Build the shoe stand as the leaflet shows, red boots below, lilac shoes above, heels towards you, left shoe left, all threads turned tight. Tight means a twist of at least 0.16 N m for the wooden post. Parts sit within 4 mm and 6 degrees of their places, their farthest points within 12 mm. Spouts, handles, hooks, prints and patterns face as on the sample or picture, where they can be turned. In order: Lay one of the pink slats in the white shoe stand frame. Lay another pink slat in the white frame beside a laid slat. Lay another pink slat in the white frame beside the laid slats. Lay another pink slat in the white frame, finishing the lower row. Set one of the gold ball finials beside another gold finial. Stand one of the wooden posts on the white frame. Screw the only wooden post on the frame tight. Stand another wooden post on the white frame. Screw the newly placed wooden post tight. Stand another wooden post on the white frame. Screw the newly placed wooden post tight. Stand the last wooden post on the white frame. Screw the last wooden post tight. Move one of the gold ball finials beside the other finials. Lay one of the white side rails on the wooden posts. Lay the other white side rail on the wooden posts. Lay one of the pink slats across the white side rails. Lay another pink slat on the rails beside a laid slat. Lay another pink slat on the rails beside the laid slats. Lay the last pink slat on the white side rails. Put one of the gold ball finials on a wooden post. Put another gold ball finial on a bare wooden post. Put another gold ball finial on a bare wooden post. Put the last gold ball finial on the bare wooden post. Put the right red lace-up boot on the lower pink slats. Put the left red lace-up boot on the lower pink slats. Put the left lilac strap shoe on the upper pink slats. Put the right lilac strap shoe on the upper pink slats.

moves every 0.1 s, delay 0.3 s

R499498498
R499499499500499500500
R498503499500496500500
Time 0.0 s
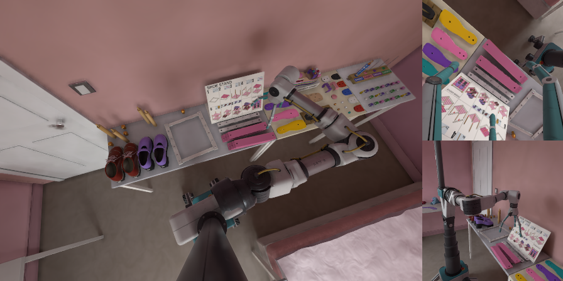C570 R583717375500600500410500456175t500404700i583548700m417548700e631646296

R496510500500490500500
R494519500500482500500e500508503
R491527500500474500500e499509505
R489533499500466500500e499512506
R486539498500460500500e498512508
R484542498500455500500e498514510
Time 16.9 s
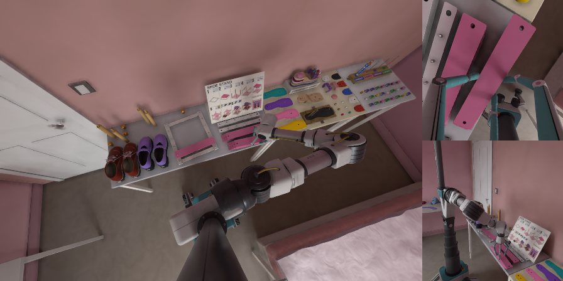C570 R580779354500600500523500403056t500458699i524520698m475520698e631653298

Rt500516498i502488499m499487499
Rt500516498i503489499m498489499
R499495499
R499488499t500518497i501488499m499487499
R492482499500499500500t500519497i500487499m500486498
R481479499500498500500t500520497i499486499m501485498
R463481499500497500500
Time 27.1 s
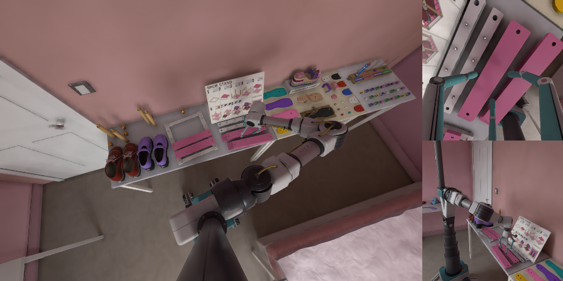C570 R565775371500600500530500405084t500452699i542524699m458524699e623660314

R499510498
R499508498
R499506498
hold
R500500499
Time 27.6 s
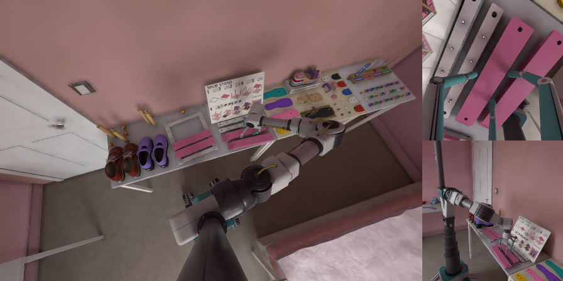C570 R565780371500600500529500404084t500452699i542524699m458524699e622661315

hold
hold
Rt500506500i495497500m505497500
Rt500511500i491494500m510495500
Rt500504500i494496500m506497500
Rt500509498i488493498m512493498
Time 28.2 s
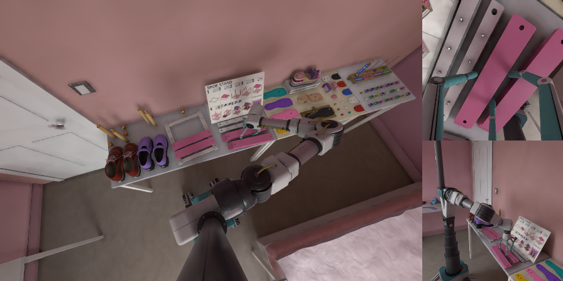C570 R565782371500600500529500404081t500453699i541524699m459523699e622661316

Rt500515497i482489496m517488496
Rt500517497i483488496m516488496
Rt500523496i487486497m514486497
Ri493485498m509486498
Rt500520497i495485498m506485498
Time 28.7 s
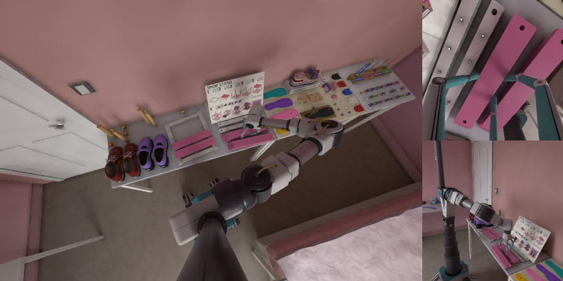C570 R565782371500600500529500404058t500458699i525520698m474520698e622661316

Rt500518497i497485498m504485498
Rt500517498i499487499m501486499
Rt500516498i501488499m499487499
R499497499i501488499
R499492499t500518498i501487499
R498485499t500520497i500486498m501486498
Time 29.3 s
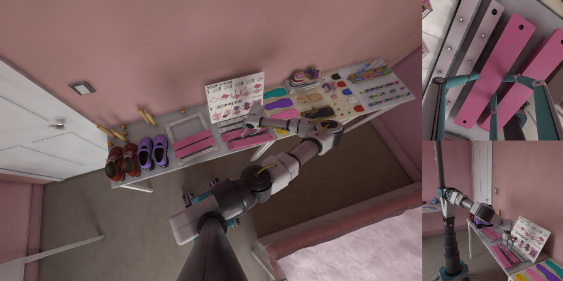C570 R565782371500600500529500404058t500457699i526518698m473518699e622661316

R489480498501499499500i499486498m501485498
R477480498501498499500t500521496i498486498
R459483498t500522496i498485498m502485498
R445487499500498500500
R435491498500498500500t500523496i498484498m503484498e474511534
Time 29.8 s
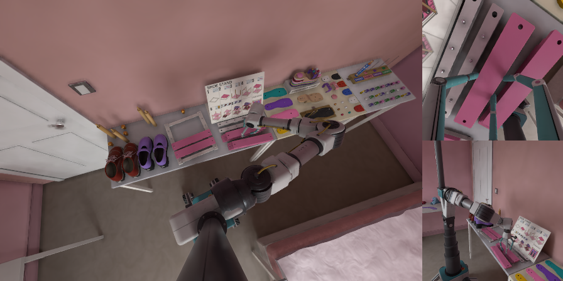C570 R564777371500600500530500404059t500456700i526517698m473517699e622661316

R431493498500498500500e467512539
R429496498500498500500i498485498e464511540
R429497498500498500500
R429498498500498500500t500522496i499486498m501486498
R429497498500498500500
